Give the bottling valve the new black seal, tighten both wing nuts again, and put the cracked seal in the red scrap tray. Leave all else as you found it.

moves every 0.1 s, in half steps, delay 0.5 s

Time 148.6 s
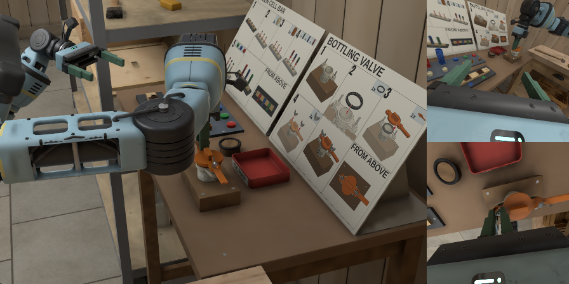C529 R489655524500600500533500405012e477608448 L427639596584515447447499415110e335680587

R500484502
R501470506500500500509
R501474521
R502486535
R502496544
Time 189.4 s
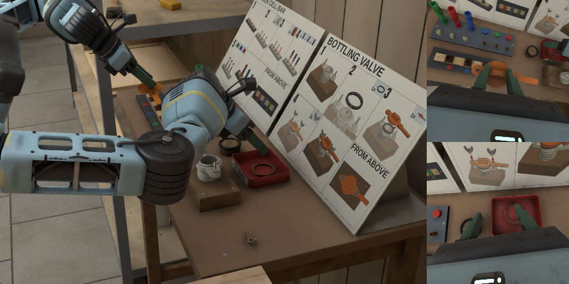C529 R517662543554578532551500414070e476623449 L456642580563575520530500405035e377602632

hold
R497500503
R500500500
hold
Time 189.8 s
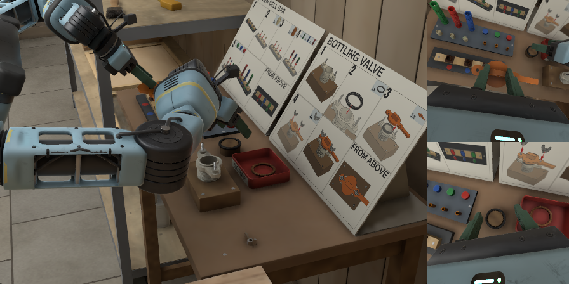C529 R507660556544577546572500431070e475621454 L456642580563575520530500405035e377602632

R500502498500500500496
R500510500
R498520500
R498530500
R498534500
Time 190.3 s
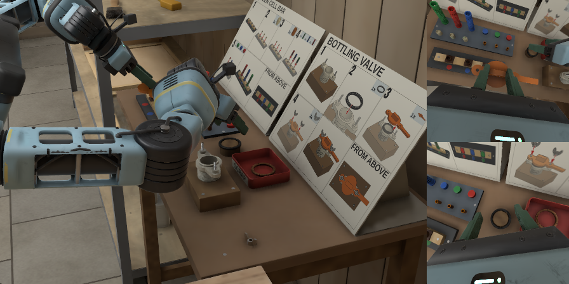C529 R506660558543576548575500434070e475621455 L456642580563575520530500405035e377602632

R500530500
R500522500
R500512500
hold
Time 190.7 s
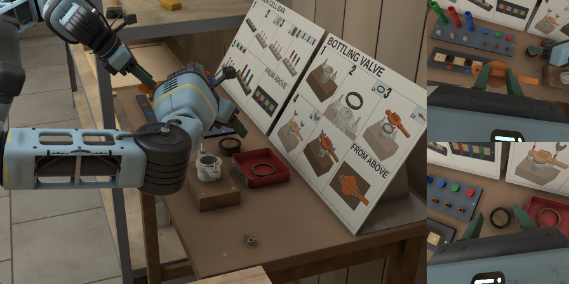C529 R506662558543576548575500434066e474622455 L456642580563575520530500405035e377602632

hold
R500500500500500502492
hold
hold
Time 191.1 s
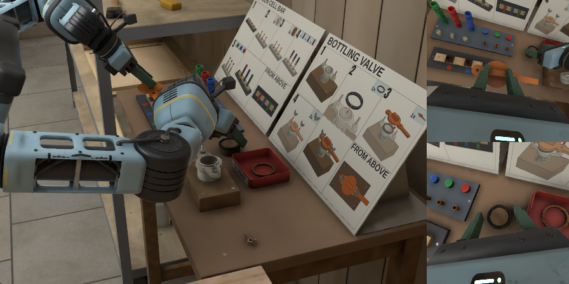C529 R506669558543576548575500434066e474625455 L456642580563575520530500405035e377602632

R500500498500500498492
hold
R500500500500500500492
hold
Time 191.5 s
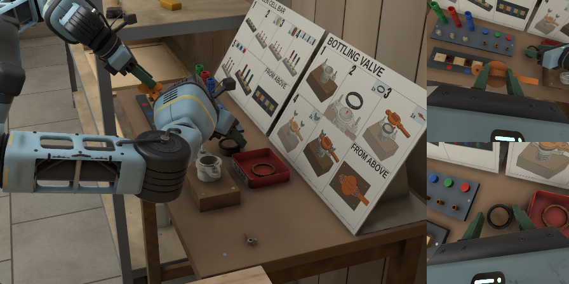C529 R505669558542577548575501434058e473626455 L456642580563575520530500405035e377602632

hold
hold
hold
R500492500
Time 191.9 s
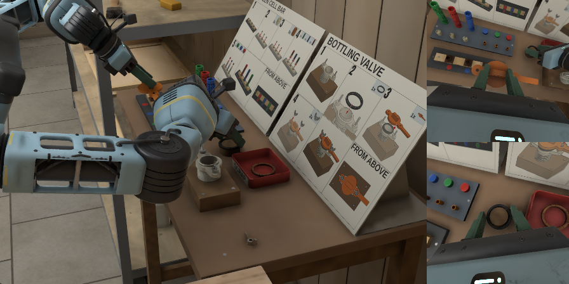C529 R506669558543576548575500434054e474626455 L456642580563575520530500405035e377602632

R500480500
R500460500
R499444498
R496428489498498501500
R493420476498494501500
R483440449500488502500
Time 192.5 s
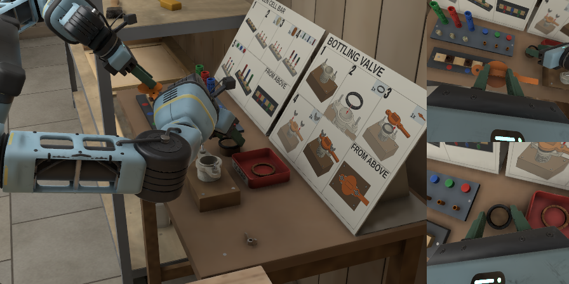C529 R505668558542577548575500434054e474625455 L456642580563575520530500405035e377602632

R476470420500480502500
R473488405500476502500e511494392
R471498403500476502500
R471500405500476502500
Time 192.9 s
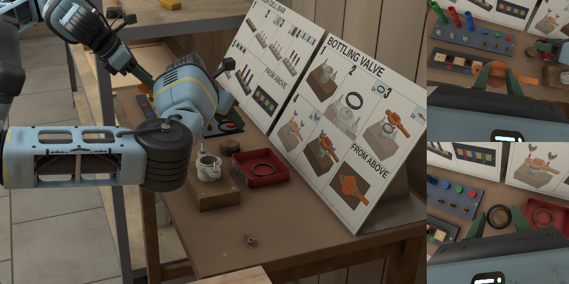C529 R505654557542577548576500435054e475620454 L456642580563575520530500405035e377602632

R472502409500478502500
R475502422500482500500
R480504438500484500500
R487502458500488502500
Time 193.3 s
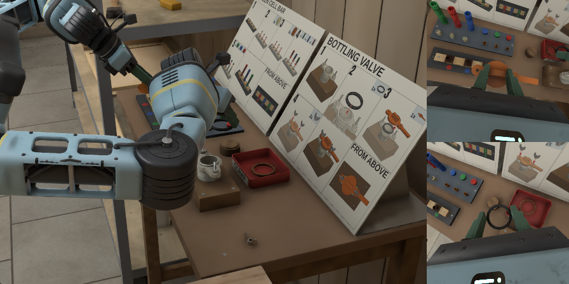C529 R501647542535577553583500445054e478616436 L456642580563575520530500405035e377602632

R493500476
R496500489500498500500
hold
hold
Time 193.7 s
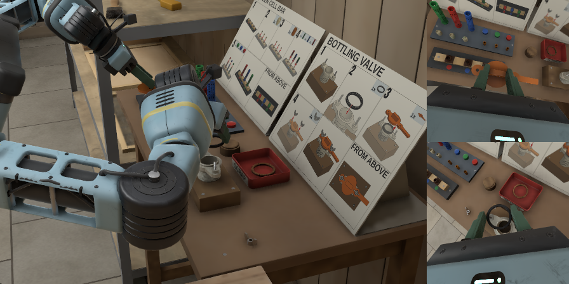C529 R495647522527577558591500458054e476617414 L456642580563575520530500405035e377602632

hold
R500510500
R500518500
R500524500
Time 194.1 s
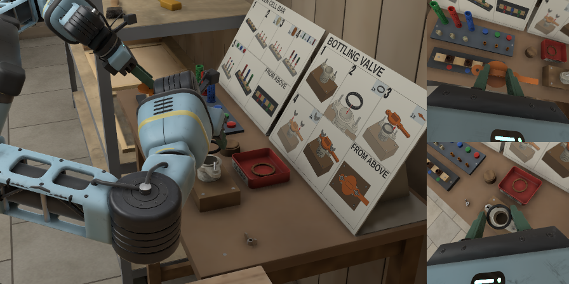C529 R493647516523577560593500464054e474617407 L456642580563575520530500405035e377602632

R500526502
R500524502
R500520500
R500516500
R500514500
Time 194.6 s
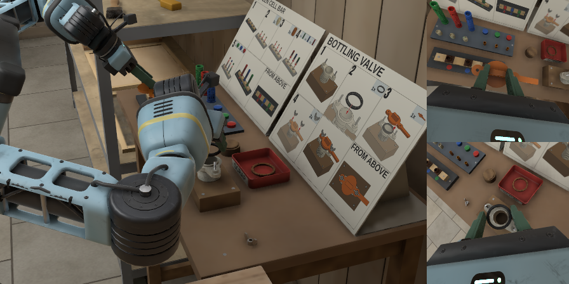C529 R493649516523577559593500464054e474618407 L456642580563575520530500405035e377602632

R500510500
hold
hold
R500500500500500500500
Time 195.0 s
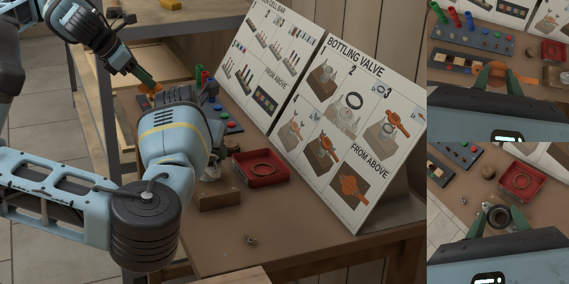C529 R493654516523577560593500463054e473621407 L456642580563575520530500405035e377602632

hold
hold
hold
R500500500500500500514
R500500500500500500512
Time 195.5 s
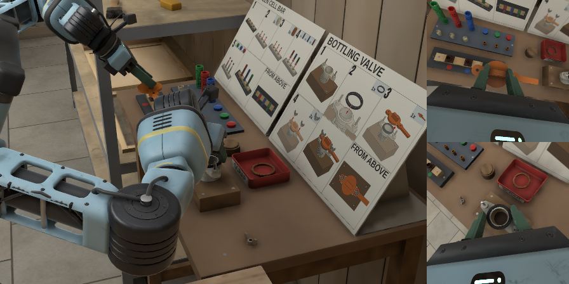C529 R493655516524576560593499463054e473622407 L456642580563575520530500405035e377602632

hold
hold
hold
hold
R500492500 L504500491
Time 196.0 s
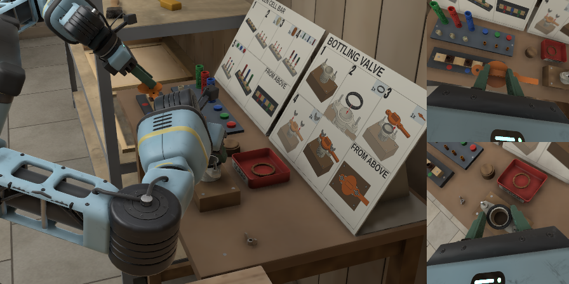C529 R493655516524576560593499463058e473622407 L456642580563575520530500405035e377602632

R500482498498498501500 L511502480
R508472485492490498500 L521502464
R516470467483482494492 L530504450
R528498435466466488500 L541506430
R536530408454448485492 L548506417
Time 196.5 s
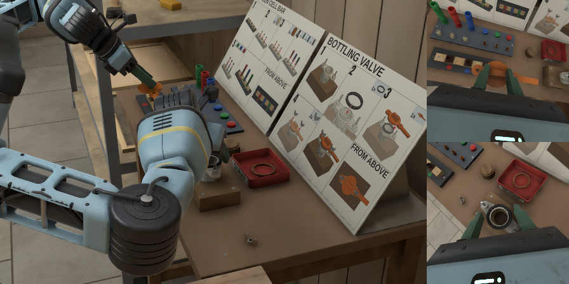C529 R493655516524576560593499463066e473622407 L456642580563575520530500405035e377602632

R541546397449440488492 L552506410
R543548395449436490500 L553506408e595496426
R541546395452434495492 L553508408e586494424
R539544396454434502500 L552506409
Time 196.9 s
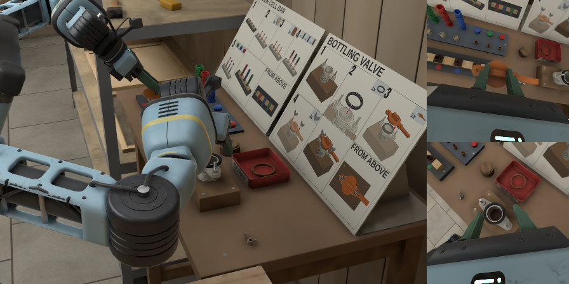C529 R495650511521581554596493474059e473617406 L462643571563575520530500405035e387602629

R536536410462440505492 L553506408
R530530427470450505500 L553506408
R520520449478466505492 L550508409
R511512470487480503500 L547506412
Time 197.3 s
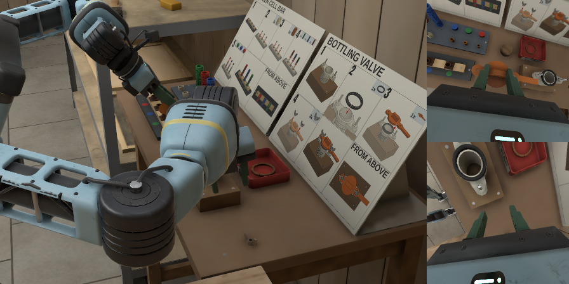C529 R505660489511595528596482524043e472613402 L473644551563575520530500405035e409602615

R505506487494490501500 L538506425
L529508439
L518506457
L510504474
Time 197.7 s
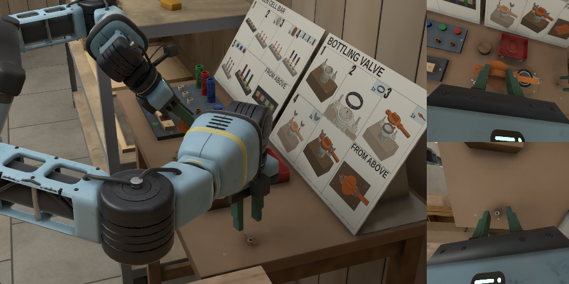C529 R512668471501600504578496563027e472612401 L485646531563575520531500405035e425602596

hold
L500500498
hold
hold
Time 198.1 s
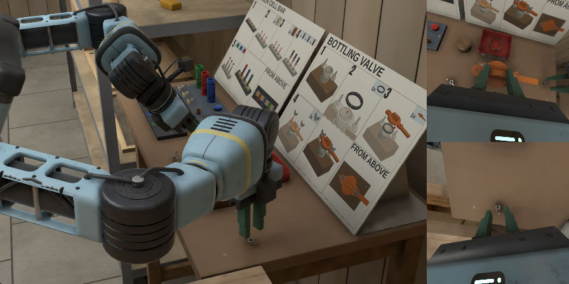C529 R513669468500600500573500568026e473612402 L492648515563575520530500405035e433604579

L500502500
L500504500
L500508500
L500508500
L500508500
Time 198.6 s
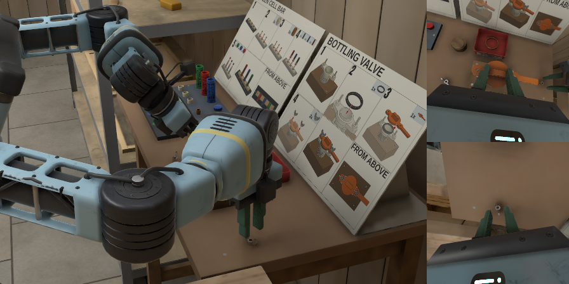C529 R513669468500600500573500568026e473612402 L493648513564575520530500405035e434604576

L500510500
L500510500
L500510500
L500510500
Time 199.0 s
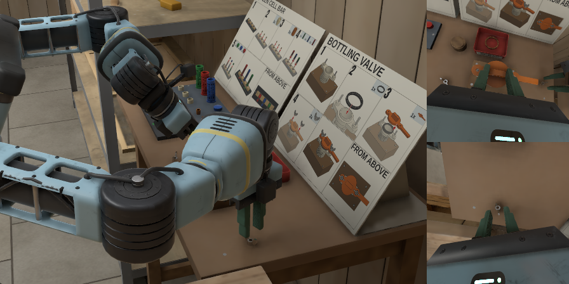C529 R513669468500600500574500568026e473612402 L493649513564575520530500405035e435605576

L500510500
L500508500
L500508500
L500508500
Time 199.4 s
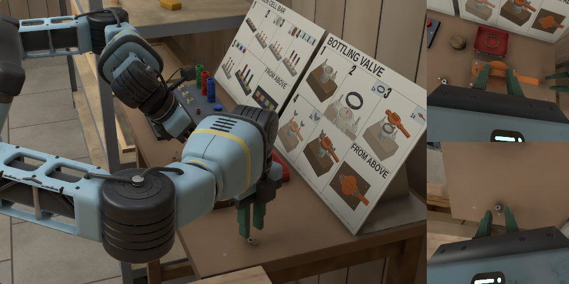C529 R513669468500600500574500568026e473612402 L493651513564575520530500405035e435606576

L500510500
L500508500
hold
hold
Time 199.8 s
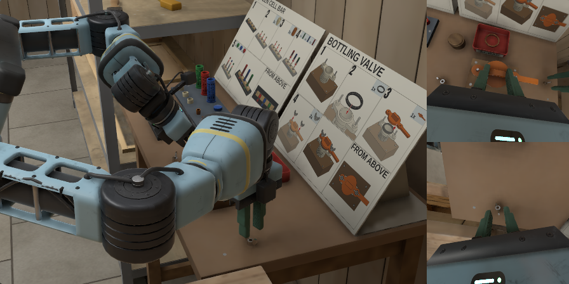C529 R513669468500600500574500568026e473612402 L493653513564575520530500405035e435607576

L500500500
hold
hold
hold
L500500500500500500514
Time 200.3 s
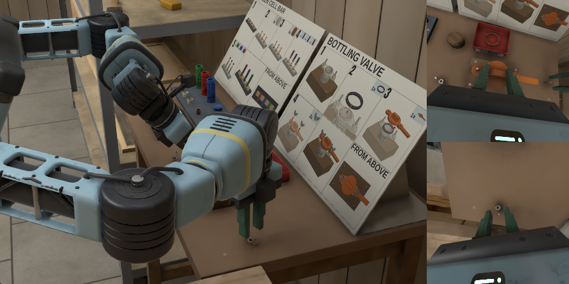C529 R513669468500600500574500568026e473612402 L493655513564574520530500405035e435608576

L500500500500500500513
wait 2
L500498500
L500490500
L498476501
L496460509
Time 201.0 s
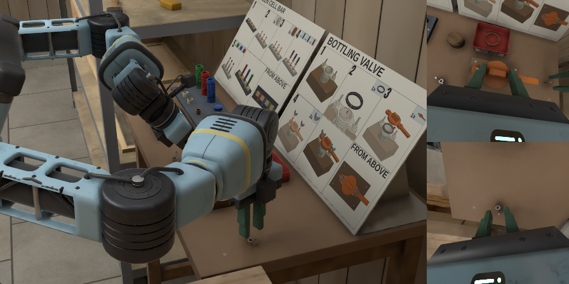C529 R513669468500600500574500568026e473612402 L493655513564575520530500405049e435608576

L488452526500502500500
L475460556500506500500
L465472580500506500500
L460478591500506500500
L460480593500508500500
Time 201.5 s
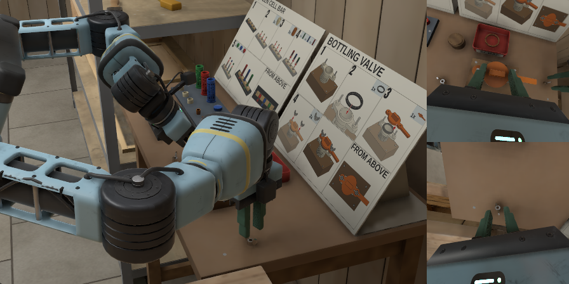C529 R513669468500600500574500568026e473612402 L493653513564574520530500405048e435607576

L460480593500508502500
L458480593501508502500
L458478593502508500500
L460480593500508500500e409490581
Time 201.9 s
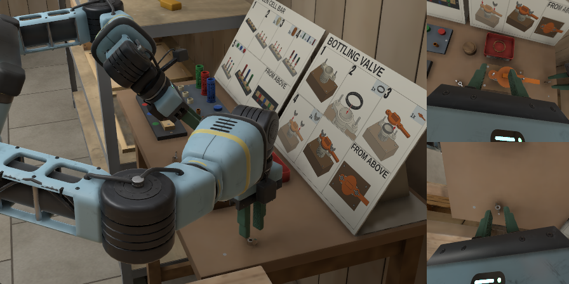C529 R513669468500600500574500568026e473612402 L488644524564574518527500404048e430602588

L460480593500506500500
L458480591500506500500
L459480589500508500500
L464480584500506500500
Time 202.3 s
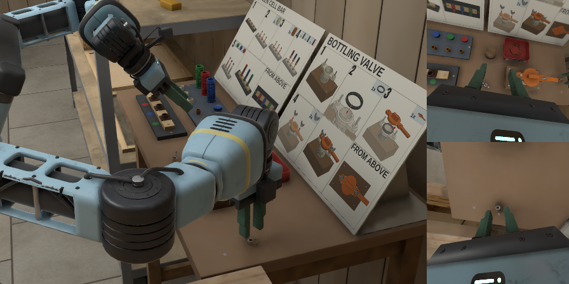C529 R513669468500600500574500568026e473612402 L479639544565575514521500402048e415601609

L469484571500506500500
L477488554
L485492538502502500500
L491496521
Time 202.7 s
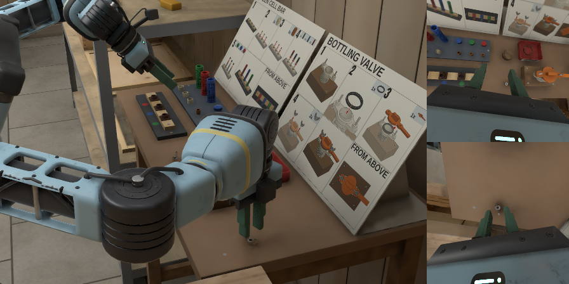C529 R513669468500600500574500568026e473612402 L471635562566574511516500401048e394600625

L496498507
L500500502
hold
hold
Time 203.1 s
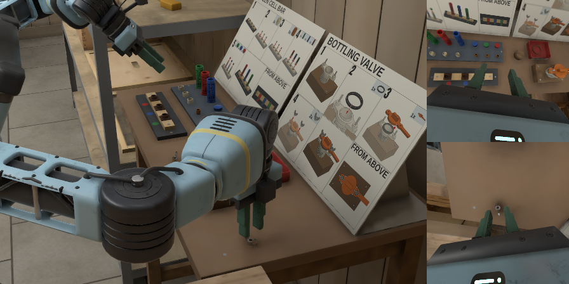C529 R513669468500600500574500568026e473612402 L463631580567574507511499401048e375601633

R500506500
R498516500
R498526500500502500500
R500528502
R500524502
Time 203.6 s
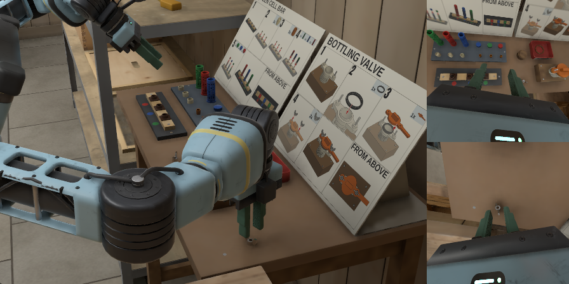C529 R513669468500600500574500568026e473612402 L462630583567574508511500401048e372601634

R500518500
R500510500
hold
hold
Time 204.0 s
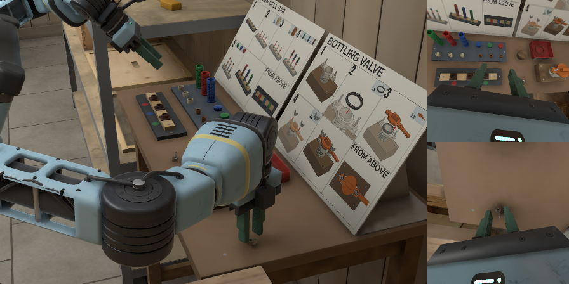C529 R513672468500600500574500567026e472614402 L462630583567574508511500401048e372601634

R500500500500500500474
hold
hold
hold
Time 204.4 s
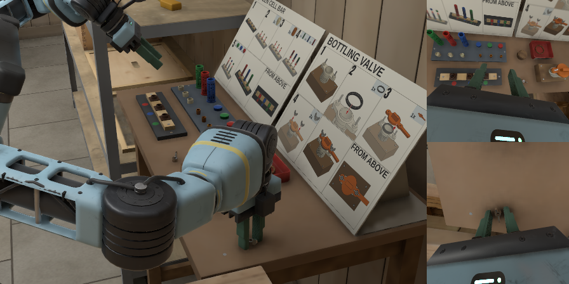C529 R513676468500600500574500567026e472615402 L462630583567574508511500401048e372601634

hold
hold
R500490500
R500478500
R500458500
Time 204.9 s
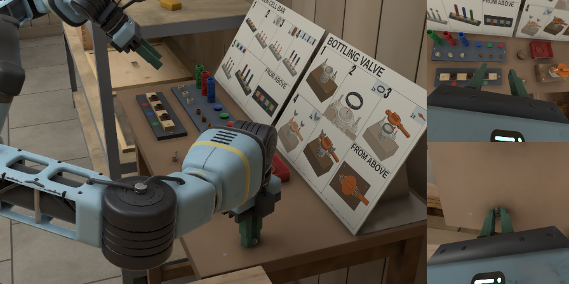C529 R513676468500600500574500567013e472615402 L462630583567574508511500401048e372601634

R500440502
R499420504500494502500
R496410509498484501500
R487420530500454500500
R480442549500426500500
R479468557500412502500
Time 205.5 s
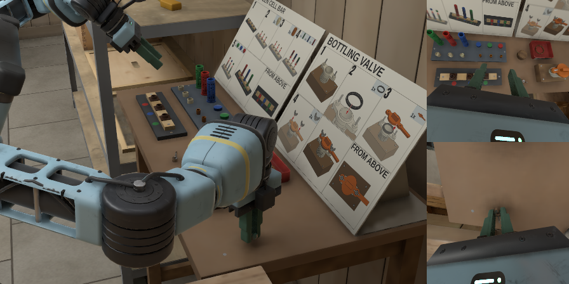C529 R513673468500600500574500567013e472613402 L462630583567574508511500401048e372601634

R476488558500410502500e513488542
R476498558500408500500e511490540
R476498558500408500500
R474500558500408502500
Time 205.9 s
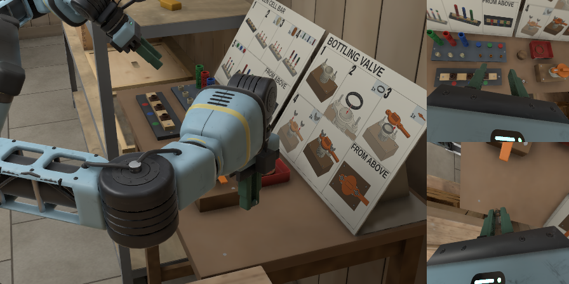C529 R511654471500600500561500579013e474606404 L462630583567574508511500401048e372601634

R476500558500410502500
R477502556500410500500
R477500554502412500500
R481500547502424500500
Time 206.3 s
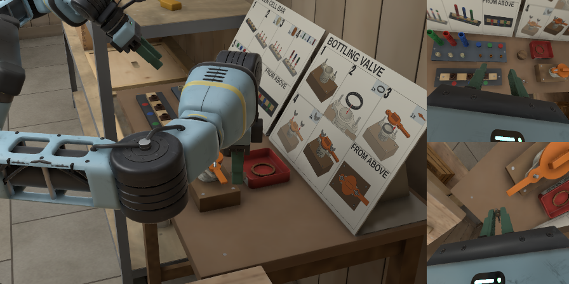C529 R506649484500600500498500600013e476604413 L462630583567574508511500401048e372601634

R485500538500440500500
R490500526500458500500
R494500517500474500500
R496500507500488500500
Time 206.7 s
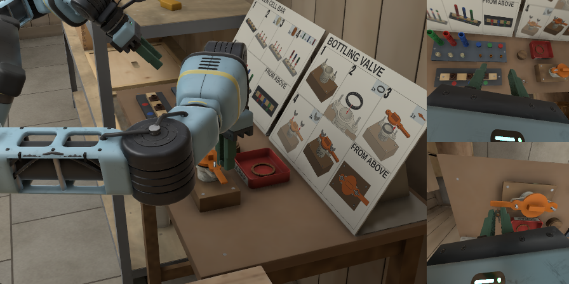C529 R501649496500600500435500576013e478604423 L462630583567574508511500401048e372601634

hold
hold
hold
R500502498
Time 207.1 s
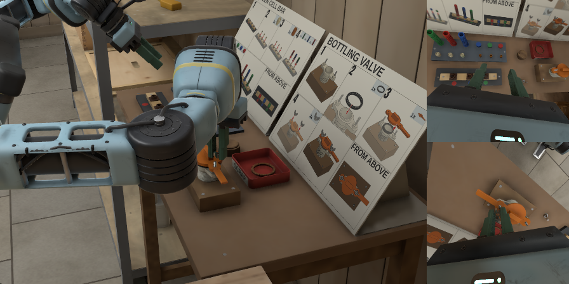C529 R497649505500600500408500538013e479604430 L462630583567574508511500401048e372601634

R497504493
R496504491
R498506491
R497508493
R499510498
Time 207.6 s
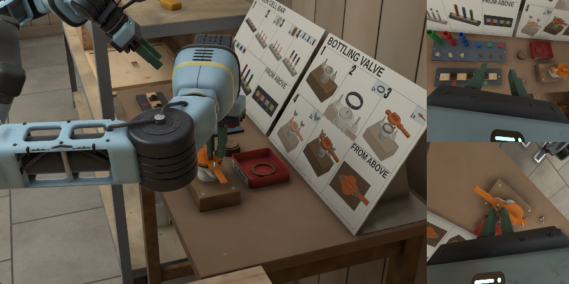C529 R496649506500600500406500533013e479604431 L462630583567574508511500401048e372601634

R500508500
R500508500
R500510500
R500512500
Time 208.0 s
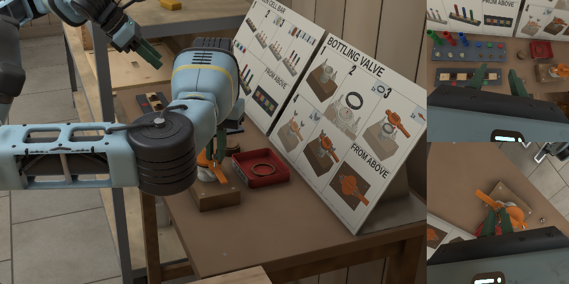C529 R496651504500600500406500533013e479605429 L462630583567574508511500401048e372601634

R500510500
R500510500
R500508500
R500500500
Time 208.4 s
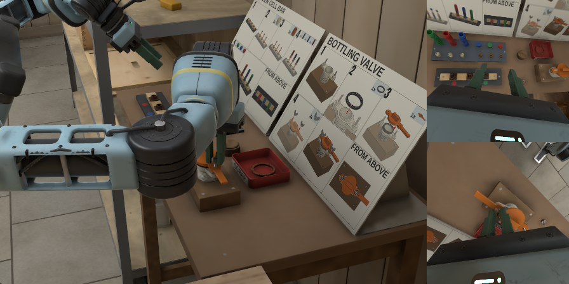C529 R496652504500600500406500533013e479606429 L462630583567574508511500401048e372601634

hold
hold
hold
hold
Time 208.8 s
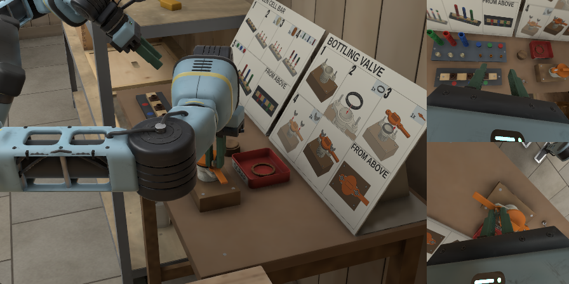C529 R496654504500600500406500533013e479607429 L462630583567574508511500401048e372601634

hold
R500500500500516500500
R500500500500538500500
R500500500500558500500
R500502500500570500500
R500502500500574498500
R500502498500574498500
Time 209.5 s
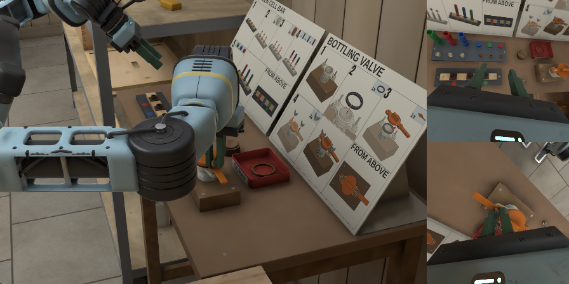C529 R496654504500600500406500533013e479607429 L462630583567574508511500401048e372601634

R500502498500564500500
R500502498498548500500
R500498498498526500500
R500494498
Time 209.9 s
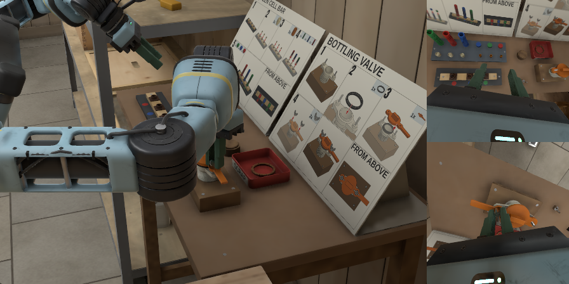C529 R496654504500600500426500567013e479607429 L462630583567574508511500401048e372601634

hold
hold
R500500500500500500500
hold
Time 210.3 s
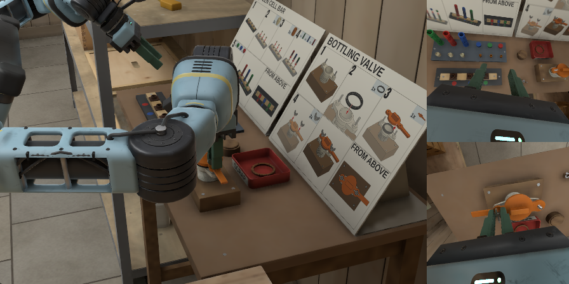C529 R496654504500600500461500592013e479608429 L462630583567574508511500401048e372601634

hold
hold
R500500500500500500514
R500500500500500500508
R500498500
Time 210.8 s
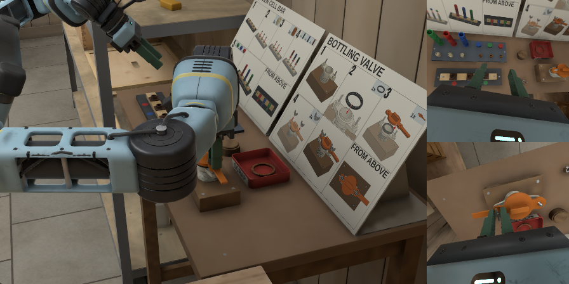C529 R496654504500600500468500595013e479608429 L462630583567574508511500401048e372601634

R500486498
R501470496500498500509
R506472485
R509484471
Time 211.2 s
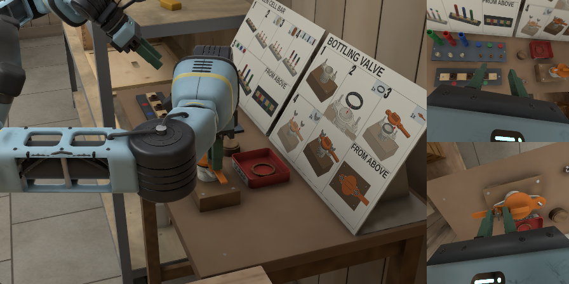C529 R496654504500600500468500595027e479608429 L462630583567574508511500401048e372601634

R511496463
R513502464
R508510475
R502516490
